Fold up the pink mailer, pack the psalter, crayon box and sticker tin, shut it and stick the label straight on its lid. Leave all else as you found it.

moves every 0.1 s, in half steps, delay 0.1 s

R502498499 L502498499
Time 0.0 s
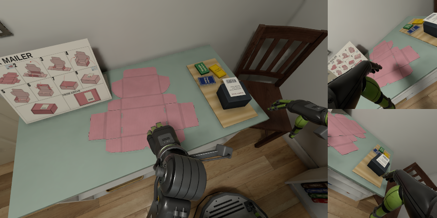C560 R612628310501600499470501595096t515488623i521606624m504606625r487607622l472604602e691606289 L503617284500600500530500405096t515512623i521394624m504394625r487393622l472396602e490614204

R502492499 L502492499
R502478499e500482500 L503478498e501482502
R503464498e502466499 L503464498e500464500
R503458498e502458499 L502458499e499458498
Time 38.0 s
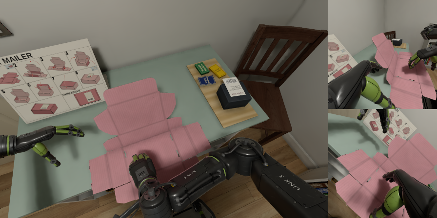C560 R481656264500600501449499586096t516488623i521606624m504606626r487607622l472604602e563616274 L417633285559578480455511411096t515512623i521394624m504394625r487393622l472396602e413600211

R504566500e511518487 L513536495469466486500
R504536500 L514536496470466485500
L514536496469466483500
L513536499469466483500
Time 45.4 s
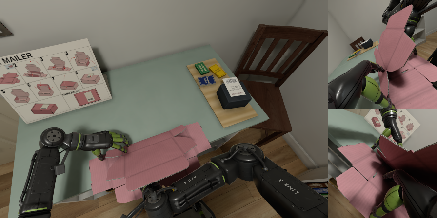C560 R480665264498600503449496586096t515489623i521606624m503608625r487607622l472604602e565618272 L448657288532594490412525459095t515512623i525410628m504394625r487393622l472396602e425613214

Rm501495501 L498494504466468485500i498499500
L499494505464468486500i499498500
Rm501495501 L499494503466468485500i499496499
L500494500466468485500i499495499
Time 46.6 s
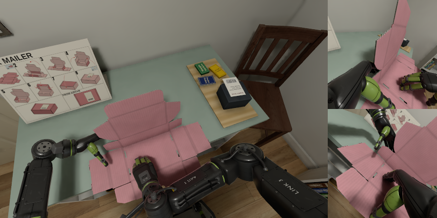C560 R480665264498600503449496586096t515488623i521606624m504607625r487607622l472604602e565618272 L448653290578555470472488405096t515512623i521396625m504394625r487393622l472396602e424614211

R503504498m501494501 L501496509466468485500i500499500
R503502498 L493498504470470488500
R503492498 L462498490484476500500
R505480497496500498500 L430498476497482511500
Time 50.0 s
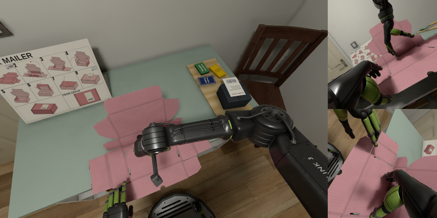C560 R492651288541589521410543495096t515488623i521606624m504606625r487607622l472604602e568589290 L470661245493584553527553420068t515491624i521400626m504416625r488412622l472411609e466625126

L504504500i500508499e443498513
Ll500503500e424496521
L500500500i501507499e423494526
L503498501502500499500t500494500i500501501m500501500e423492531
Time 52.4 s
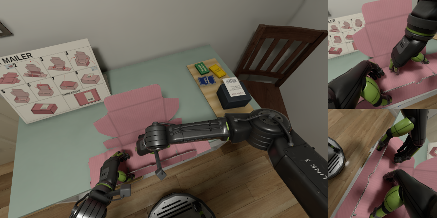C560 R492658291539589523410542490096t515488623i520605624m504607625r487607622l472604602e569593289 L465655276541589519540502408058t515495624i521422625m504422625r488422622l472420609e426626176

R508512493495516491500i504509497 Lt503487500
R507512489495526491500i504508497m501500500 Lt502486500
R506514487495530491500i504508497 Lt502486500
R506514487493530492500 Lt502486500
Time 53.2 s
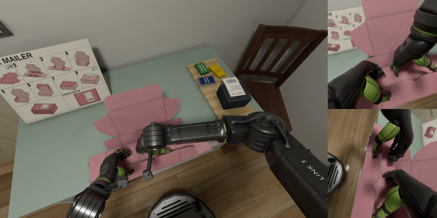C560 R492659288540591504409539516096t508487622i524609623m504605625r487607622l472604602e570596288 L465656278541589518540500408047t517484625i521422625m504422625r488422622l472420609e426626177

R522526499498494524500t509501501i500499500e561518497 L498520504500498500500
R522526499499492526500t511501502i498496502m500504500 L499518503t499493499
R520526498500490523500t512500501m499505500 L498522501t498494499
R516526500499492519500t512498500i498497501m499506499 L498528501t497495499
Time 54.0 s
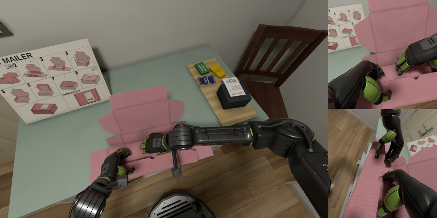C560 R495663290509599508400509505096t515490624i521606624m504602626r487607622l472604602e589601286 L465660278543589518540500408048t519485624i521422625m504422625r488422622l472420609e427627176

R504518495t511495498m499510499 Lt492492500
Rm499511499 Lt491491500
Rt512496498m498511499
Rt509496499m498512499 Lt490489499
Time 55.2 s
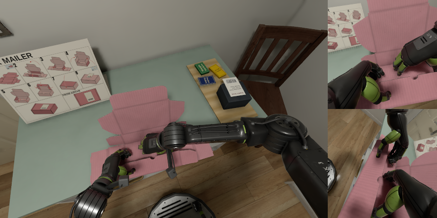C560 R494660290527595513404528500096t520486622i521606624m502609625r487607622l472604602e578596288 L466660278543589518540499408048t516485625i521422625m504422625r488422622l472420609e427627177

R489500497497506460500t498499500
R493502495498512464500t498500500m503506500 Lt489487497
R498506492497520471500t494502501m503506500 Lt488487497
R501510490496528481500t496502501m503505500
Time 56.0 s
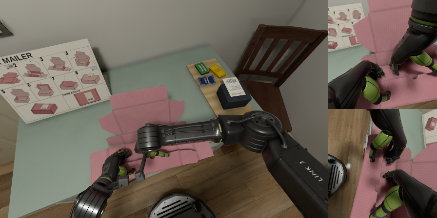C560 R491657286548588497417546530096t515487623i521606624m503611624r487607622l472604602e563593288 L466660278543588518540499408047t516484624i521422625m504422625r488422622l472420609e427627177

R516522495498502508500m504500501
R519524501499490514500m503499502
R519526501499488514500m503498502 Lt486487497
R517526502499488514500m503497502
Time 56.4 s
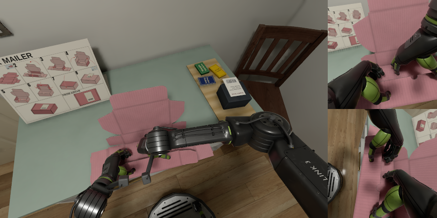C560 R493659287535594500410533528096t516487623i521606624m504610625r487607622l472604602e573596288 L466660278543588518540499408047t516485624i521422625m504422625r488422622l472420609e427627177

R515526503499488514500 Lt487486497
R512524500498490508500m503496502 L490520503
Rm502495502 L489512504
Rt497503501 L487504505
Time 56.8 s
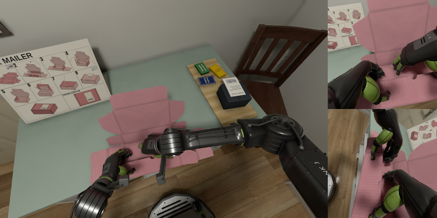C560 R494661287524597504405523523096t518484622i521606624m504609625r487607622l472604602e580598288 L466660278543589518540499409047t513484624i521422625m504422625r488422622l472420609e427627177

Rt497505501m503495501 L485498506
Rt496506501m503495501 L487498505t493487498
Rt496507502m503495501 Lt497488498
Rt495508503m503494502 Lt499489499
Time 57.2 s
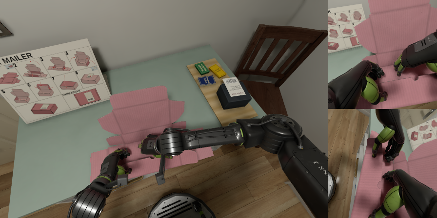C560 R493661287524597504406523524096t517484621i521606624m504609625r487607622l472604602e580598288 L465658278542589518541499409045t506482624i521422625m504422625r488422622l472420609e426627177

Rt495509503 Lt501490499
Rt495510503m503493502 Lt502490499
Rt494510503 Lt504491499m500499500r500499500l500499500
Rt494511503m503493502 L496500509506502503500t504496500i500496500m500495500r500495500l500496500
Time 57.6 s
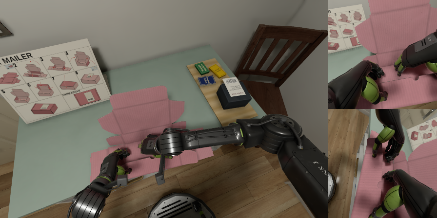C560 R493661287525597503406523524096t517484622i521606624m504608625r487607622l472604602e579598288 L464658278542589518540500409045t508482624i521422625m504422625r488422622l472420609e426627177

Rt494512503m503492502 L497494515513510506500t505494500i500499500m500499500r500499500l500499500
L497490518516514507500t506502500i500492500m500492500r500492500l501495500
Rt494513503 L497488518517514506500t506503500m500494500
Rt494514503m503491502 L498492517514510504500t504505500
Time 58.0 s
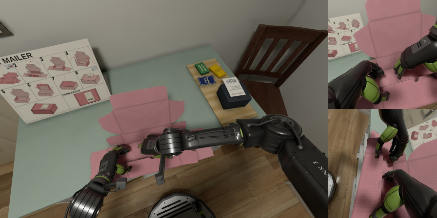C560 R493661287525597503406523524096t516484622i521606624m504608625r487607622l472604602e579598288 L464655282540588524531511406056t514486624i521415625m504415626r488415622l473414609e424625177

L499496514t503505500
R510518501498496497500t494515504 L498504508501500502500t502503500l500499500
R513520502498494501500t493516504m503491502 L501514502t501502500l500498500
R513524502499492505500t493517504 L502522499
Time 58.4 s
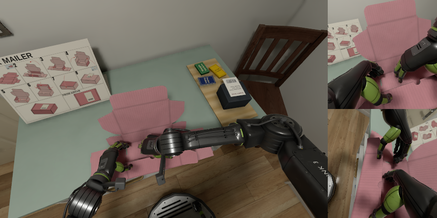C560 R493661287523597504405522523096t516485622i521606624m505605625r487607622l472604602e581598288 L463656283540588525529514405063t518492624i521414625m504414625r488413622l473412609e424625177

R514526504499492510500t493517504m502493502 L502526499t498501500l500499500
R516528504500492512500 L503528501t497500500e502502496
R517532509502492515500t494518504m499501500 L503532501t495499500e504502495
R515532510502494515500t495518504m499503499 L502526503t494497500
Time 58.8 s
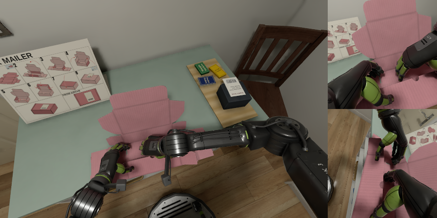C560 R494662286515599506403514518096t514485622i521606624m506599627r487607622l472604602e585600287 L463659283540588525529514405067t520496624i521414625m504413625r488413622l473411609e424625177

Rt495519504m498506499 Lt493496500
Rt497518504m498506499 Lt493496500
Rm497506500 L499512503
Rm497506500 Lt494496500
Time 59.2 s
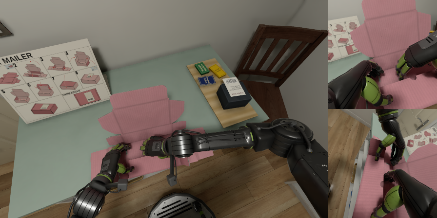C560 R495663286512599506402511517096t513489623i521606624m505603625r487607622l472604602e587600286 L464660283540588525529514405066t517495624i521414625m504413625r488413622l473411609e425625177

Rt499515503m497506500 Lt493496500
Rt499514503m497507500 Lt493495500
R505520509499500494500 L498506504
R501510509497502479500t500513503m498507499 L499492505t492495500
R493502508496502465500m498505500 L499480505
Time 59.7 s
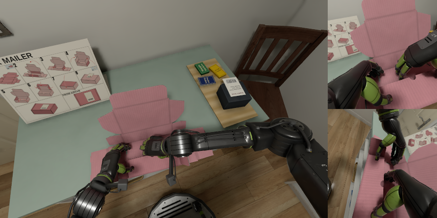C560 R495662287518598505403517518096t513494625i521606624m504608625r487607622l472604602e584599287 L464659283540588525529513405064t513493624i521414625m504413625r488413622l473411609e425625177

R490498503503498457500t500508502 L498480501
R493500504507490461500t500504501 L499484498t499498500
R501506509507478475500t499500500 L499488498t501499500
R507510512505470485500t499497499i500501500 L502490499t503501500
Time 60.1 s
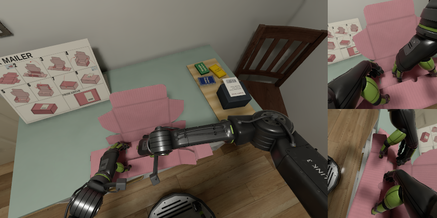C560 R492659288538592512408537510092t515498626i521605624m503605626r487607622l472604602e571594289 L463656283539588525529514405061t510490624i521414625m504413625r488413622l473411609e424624177

R509512516506468490500t499495498e489486504 L504490500t505503500
R507512512505474493500t499494498i500499500m500506499 L502490487500504493500t504506500i500497500m500497500r500497500l500497499
R508514507503486494500t501493498i501500500 L499486463501510481500t503505500
Rt501494499m501504499 L500486449504512475500t502508500i500494500m500494500r500494500l499494498
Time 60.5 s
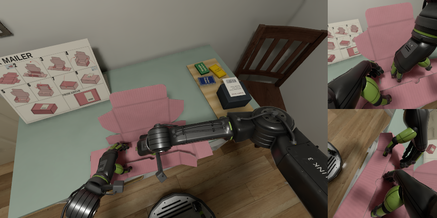C560 R492659291536591522407538494096t514492624i521606624m502608626r487607622l472604602e571591290 L464653279546585524527512405069t515495624i521411625m504411625r488411622l473409609e420621174

Rt501496499i500498501 L500492456508510477500t501507500
Rm502502499 L501500467510508481500t500507500i500493500m500493500r500493500l500494498
Rt500499500i500497501 L501504474509508483500
Ri500497501m502501500 L501504481506504487500
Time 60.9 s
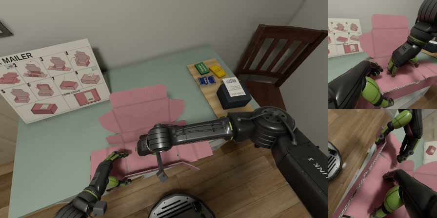C560 R492659291535591522407537494096t515488623i521605624m503609625r487607622l472604602e571591290 L464652271560576526523515404084t515503624i521404626m504404626r488404622l473404607e415613165

Ri500496501 L499500491
Ri500495501m501500500
Ri500495501m501499500
Ri500493502
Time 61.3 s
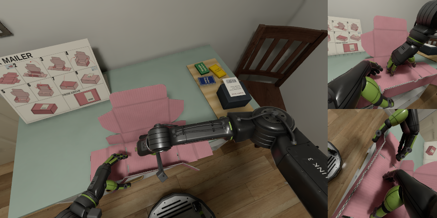C560 R492659290535591522407537494096t515488623i521604624m504608625r487607622l472604602e571591290 L464652270562574527523516404086t515504624i521403625m504403625r488403622l473404607e414612163

Ri500491503
Ri500490503m501499501
L504500502
Rm501499501
R513512502i501492502
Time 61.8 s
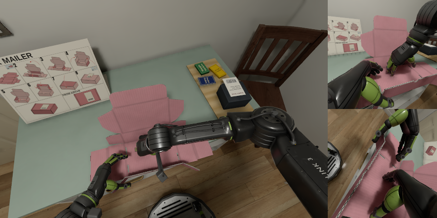C560 R492659290535591522407537494096t515488623i520602625m505607625r487607622l472604602e571591290 L464652270562574527523515404086t515504624i521403625m504403625r488403622l473404607e414612163

Rm500498501
Ri501505499m500498501
R512510500i500510498
R515496498499510494500i500511497m500497501
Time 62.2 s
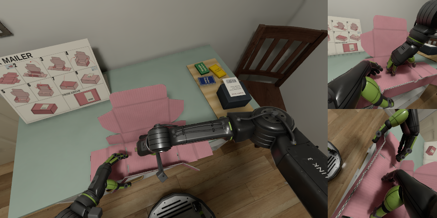C560 R492659291535591523408538494096t515488623i521597627m505609625r487607622l472604602e571591290 L464652270562574527523515404086t515504624i521403625m504403625r488403622l473404607e414612164

R518480492499522498500i500511496
R514470487500530504500i500505498m500497501
R511474482500534507500i500503499m499500500
R510480481499534510500i500502499
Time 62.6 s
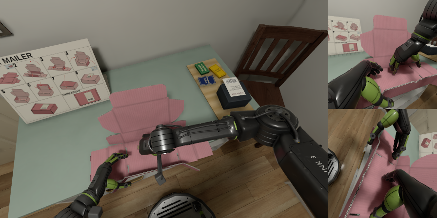C560 R495655288537592514407535513096t515488623i521604625m504605626r487607622l472604602e574591290 L464653271562574527523515404086t515504624i521403625m504403625r488403622l473404607e414612164

R509482483499536510500
R508484486499536510500
R508484486500534512500m500501500
R510484485500534512500
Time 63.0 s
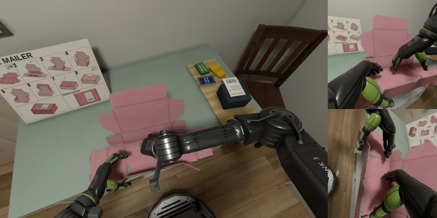C560 R496651284531595505411527537096t515488623i521606624m504606626r487607622l472604602e577593290 L464653270562574527523515404086t515504624i521403625m504403625r488403622l473404607e414612163

R510486485497534511500
R508486486497534511500e508506498
R511486487499536510500
R512488488500536512500
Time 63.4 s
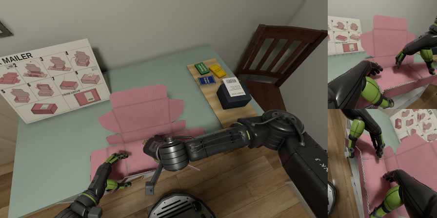C560 R497648281523597496423521560096t515488623i521606624m504607626r487607622l472604602e580595289 L464653270562574527523515404086t515504624i521403625m504403625r488403622l473404607e414612163

R510488490500534512500
R507488489499534510500
R507488489499534510500
R508488491499534510500
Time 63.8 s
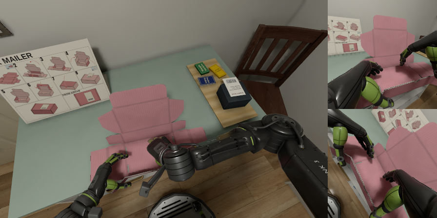C560 R498646279513599491440516578096t515488623i521606624m504607626r487607622l472604602e581599287 L464653270562574527523515404086t515504624i521403625m504403625r488403622l473404607e414612163

R508488491500536512500
R512490493500534512500
R516496495499530510500e508510493
R515526498499518505500e511514491
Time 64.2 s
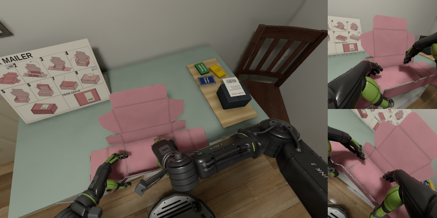C560 R500644278502599488460512591096t515488623i521606624m504607626r487607622l472604602e582602285 L464653270562574527523515404086t515504624i521403625m504403625r488403622l473404607e414612164

R510560501e513524486
R505566504e510526485
R502554503e506520487 L501498497502500499500t500496500i500504500m500503500r500504500l499501501
R501534502 L496500493501502497500t500491501m500502500
